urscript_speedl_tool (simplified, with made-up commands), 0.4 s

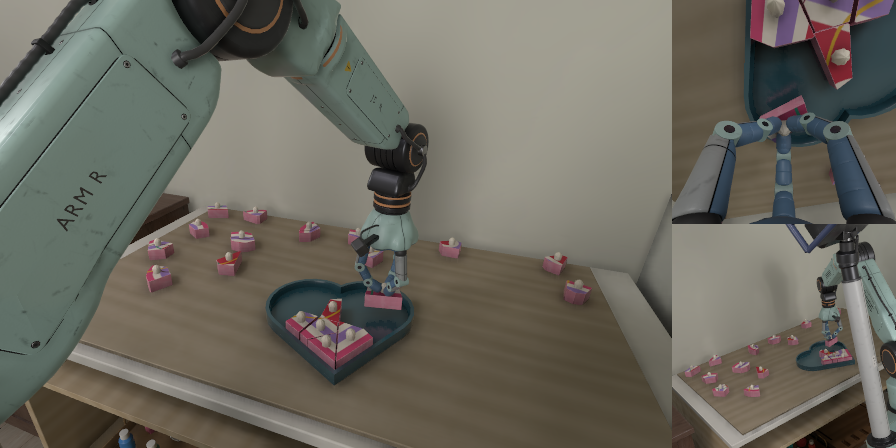R 93 374 577, 0 100 1, -39 -1 92, 8, tips 0 -12 143, 11 5 143, -11 6 144. Base. Camera 452, 1 40 92, 100 -2 0

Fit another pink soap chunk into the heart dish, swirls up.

speedl(in_tool([0.050, -0.073, -0.017, -0.01, 0.00, -1.39]), a=5)
rq_move(255)
set_thumb([0.000, 0.000, 0.000])
set_index([0.000, 0.000, 0.000])
set_middle([0.000, 0.000, 0.000])
set_base([0.000, 0.000, 0.000])
